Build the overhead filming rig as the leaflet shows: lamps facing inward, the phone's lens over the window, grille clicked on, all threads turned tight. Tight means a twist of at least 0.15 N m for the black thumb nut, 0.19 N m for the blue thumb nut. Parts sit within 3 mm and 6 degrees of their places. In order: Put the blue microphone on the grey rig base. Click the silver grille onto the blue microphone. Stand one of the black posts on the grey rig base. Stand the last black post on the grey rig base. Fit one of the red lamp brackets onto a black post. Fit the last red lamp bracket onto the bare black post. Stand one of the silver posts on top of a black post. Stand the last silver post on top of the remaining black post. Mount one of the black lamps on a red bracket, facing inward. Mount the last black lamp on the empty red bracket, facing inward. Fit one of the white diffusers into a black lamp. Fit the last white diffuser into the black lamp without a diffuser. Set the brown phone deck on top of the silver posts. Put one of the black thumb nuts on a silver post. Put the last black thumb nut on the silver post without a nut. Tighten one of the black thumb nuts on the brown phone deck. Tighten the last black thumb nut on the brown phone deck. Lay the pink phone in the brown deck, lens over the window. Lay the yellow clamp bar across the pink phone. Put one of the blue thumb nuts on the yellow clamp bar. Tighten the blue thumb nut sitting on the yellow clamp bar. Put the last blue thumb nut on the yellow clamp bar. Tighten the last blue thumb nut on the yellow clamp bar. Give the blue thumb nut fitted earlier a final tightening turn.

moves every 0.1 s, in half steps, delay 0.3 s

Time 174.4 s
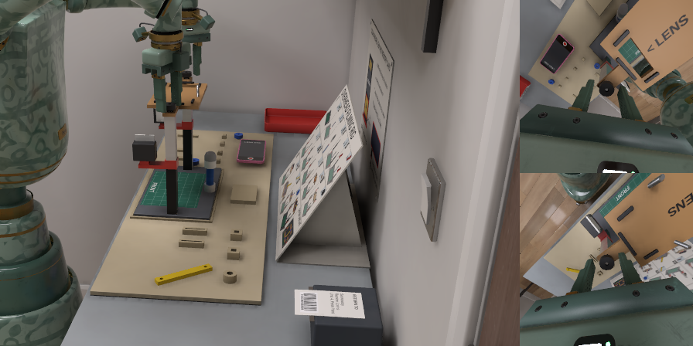C523 R458619612503600501538498592043e427538551 L461619675502600500419502441044e440580744

R500500500496380500500 L500498498496380500500
R498500500496380500500 L498498500496378500500e496470500
R498500500496380500500 L498498500498378500500
R498500500498380500500 L498498500498380500500
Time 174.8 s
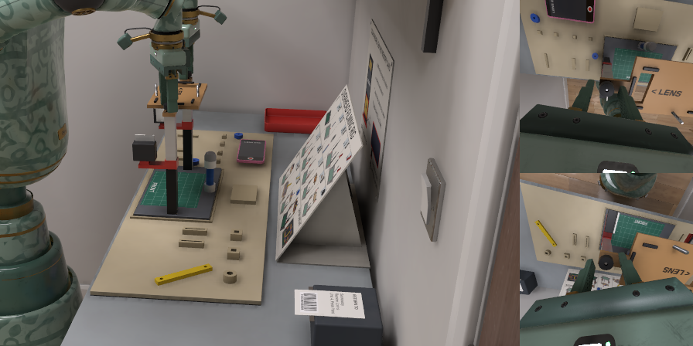C523 R458618612502600501453500588043e429548546 L461619676502600500495500400044e439571745

R500500500498378500500 L500500500496380500500
R500500500496378500500 L500500500496380500500
R498500502496380498500 L500498500496380500500
R498500502498380500500 L498498500496380500500
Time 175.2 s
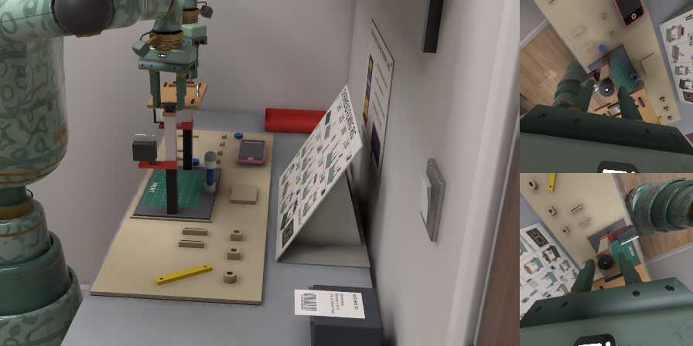C523 R458619612502600500402502519043e431556544 L461619676502600501575499434044e439563745

R498500500498380500500 L498498500498380500500
R498498498496380500500 L500498500498380502500
R498498500496380498500 L500498500496378500500
R500500500498380500500 L498500500496378500500
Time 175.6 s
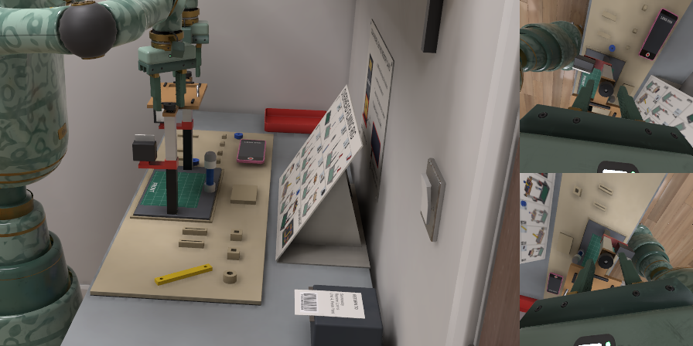C523 R458619612502600500424502435043e433565543 L461619676502600500599498517044e437556744

R498500500498380500500 L498498500496380500500
R498500500496378500500 L500498500496380500500
R500500500496378498500 L500498500498380500500
R500500500498380500500e503548510 L498500500498380500500
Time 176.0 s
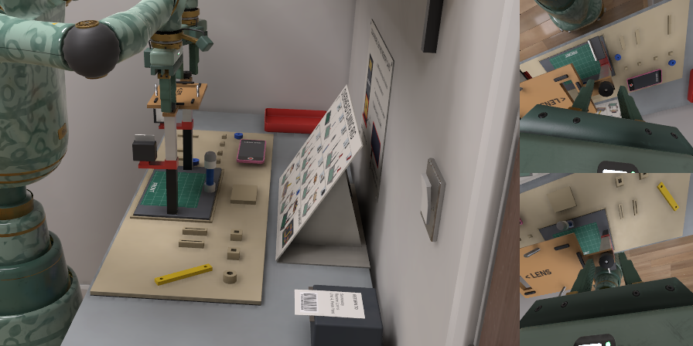C523 R458618612502600500503500400043e434573544 L461620676502600500548499588044e435547742

R498500500498380500500 L498498500496380500500e489468485
R498500500496380500500e500528508 L498498500496378500500e489474489
R500498500496380500500 L500498502496378500500
R500498500496380500476 L498500502498380500476
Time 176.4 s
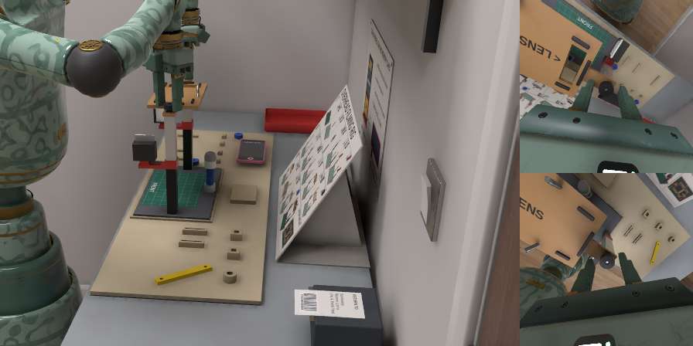C523 R458618612503600500580498440043e434582545 L461620676502600501462500593044e433539738

R500500500498410500500 L498498500498412500500
R498500500500458500500 L498498498498458500500
L500498500
R498500500500500500492
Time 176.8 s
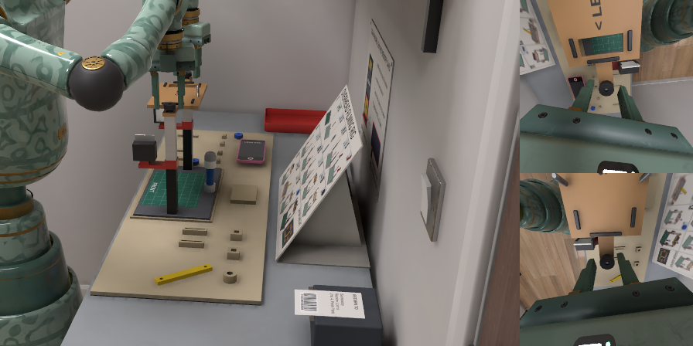C523 R458618611503600500597497524025e434589547 L461619676502600500404502528042e430532733

R498500500500532500500 L500498500502532498492
R498500500502580500500 L498498498502580498500
R498500500502612500500e499466488 L500498500502612500500
R498500500502620500500 L500500500502620500500
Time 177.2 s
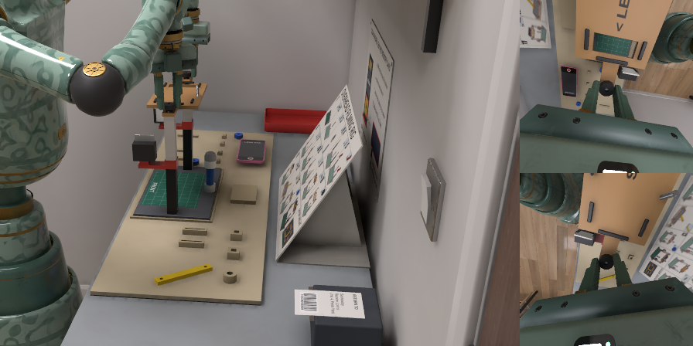C523 R458618611503600501591497542025e434590548 L461619676502600500401502510025e430530732

R498502500502620500500 L498500500502620500500
R498502498504620500500 L498500498504620500500
R498500498504622500500 L498500498504622500500
R498502498504622500500e498464496 L498500498504622500500
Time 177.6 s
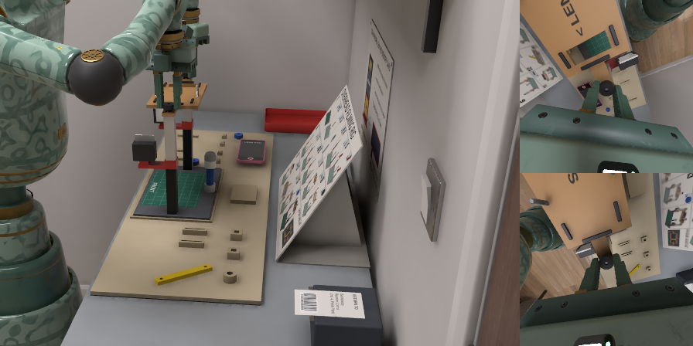C523 R458618612503600500596497473025e434584546 L462619676502600500431501573025e432537737

R498502500502620500500 L498500500502620500500
R498502500502620502500 L498500500502620502500
R498502500502620502500 L498500500504622502500
R498502500502620500500 L498498500504622500500
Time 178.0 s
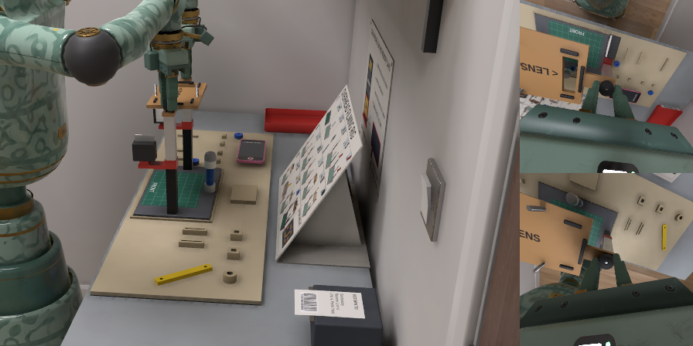C523 R458618612503600501539499408025e434574544 L461619676503600500514499599025e435546741

R498500498502622500500 L498498500504620500500
R498500498502622500500 L498500500504620500500
R498502498502620502500 L498500500504620500500
R498502500502620502500 L498500500504620500500
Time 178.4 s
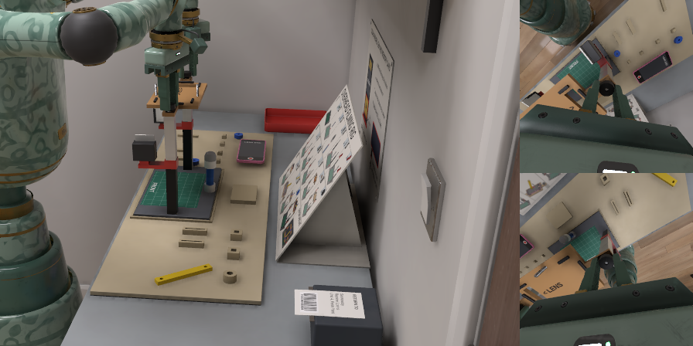C523 R458618612503600500453502412025e433565543 L461619676502600500586498551025e437555744

R498500500502620502500 L498498500504622500500
R498500500502620500500 L498498500504622502500
R498500498502620500500 L498500500504620502500
R496500498504622500500 L498500500502620500500
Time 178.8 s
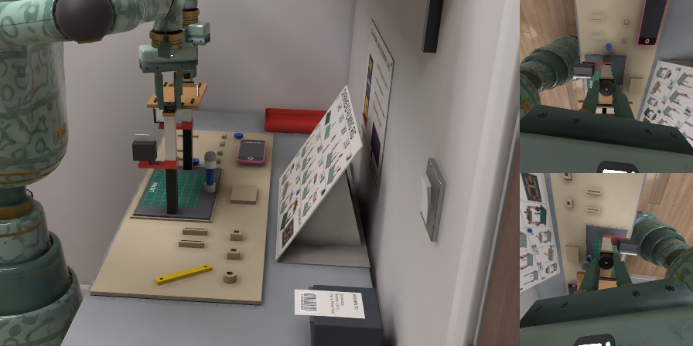C523 R458618612503600501402503482025e431557544 L461620675503600500594498465025e438563745

R498500500504622500500 L498500500502620500500
R498500500504620502500 L498500500504622500500
R498500500504620502500 L498498500504622500500
R498500500504620500500 L498498500504620500500e504544492
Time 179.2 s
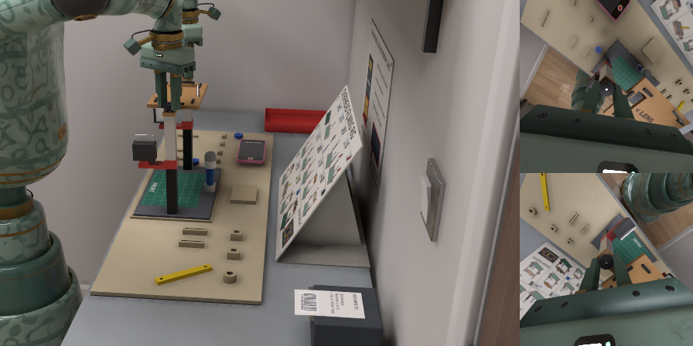C523 R458618612503600501424502565025e429548546 L461619675502600500532499405025e439571745

R498500500502620500500 L500500500502620500500
R498500500502622500500e491468522 L500500500502622500500
R498500498504622500500e491476514 L500500500504622500500
R498500498504620500500 L500500500504620500500e502522492
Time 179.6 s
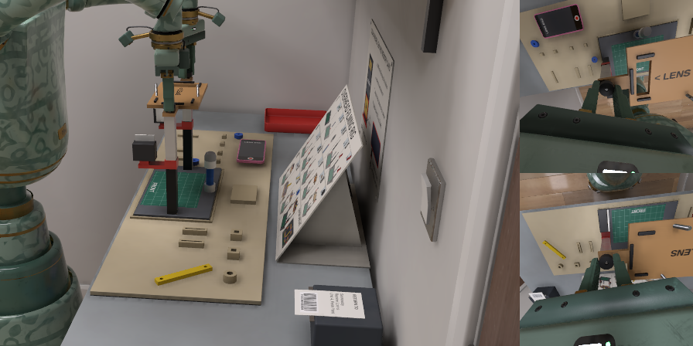C523 R458619612503600501503499600025e427539550 L461619675502600500446501416025e440579744

R496500498502620500500 L498500500504620500500
R496500500502620502500 L498498500502620500500
R498500500502590502500 L498498500502590500500
R498500500500542500500 L498498500502542500500
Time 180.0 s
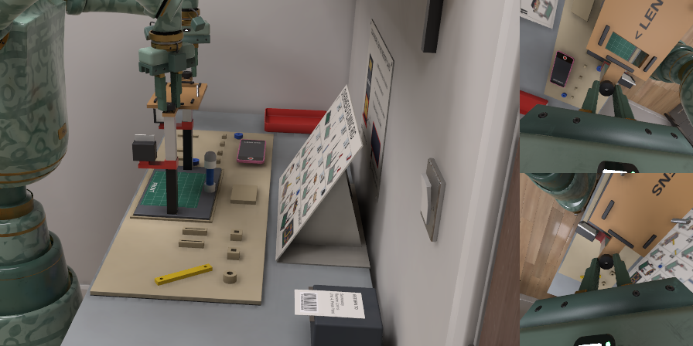C523 R458619612503600501580497560025e424532555 L461620675502600500401502490025e440587742

L498498498
L498498498500500500500
R498500500500500502519 L498498500500500500519
hold
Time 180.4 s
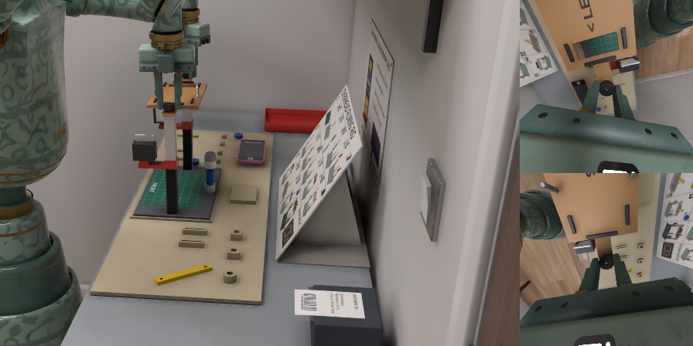C523 R458619612503600501600497501025e422525561 L461620676502600500414502550025e440591740

hold
L500500500
hold
R500500500498468498500 L500500500498468500500
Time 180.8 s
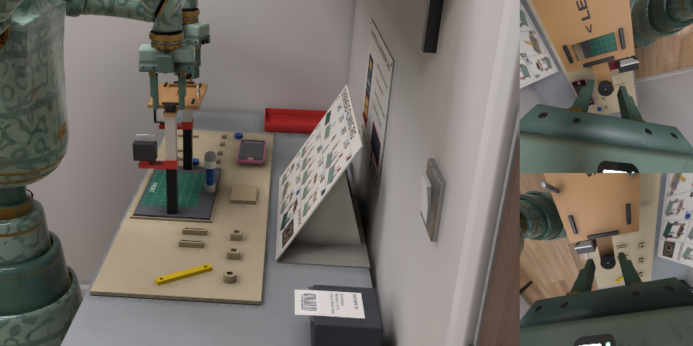C523 R458619612502600501600498501044e422525561 L461619675502600500414502551044e441591740

R498500500498420500500 L498500500498420500500
R498498500498390500500 L498498500498390500500
R500498498498380500500 L498498498496380500500e499464512
R500500500498380500500 L498498500496378500500
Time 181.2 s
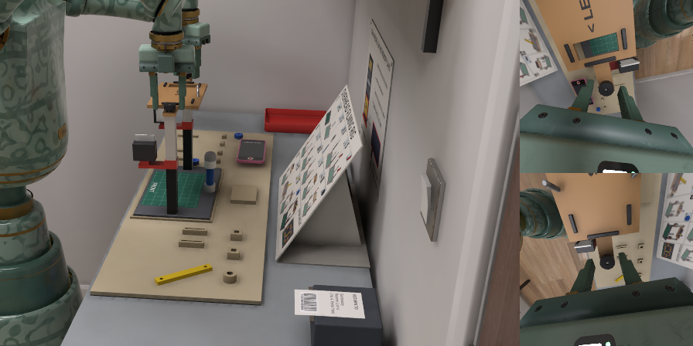C523 R458619612503600500599497510044e422526561 L461620675502600500410502543044e440590740

R500500500496380500500 L498500502496380500500
R500500500496380500500 L500498500498380500500
R498500500496380500500 L500498500498380500500
R500500500498380500500 L498498500496380500500
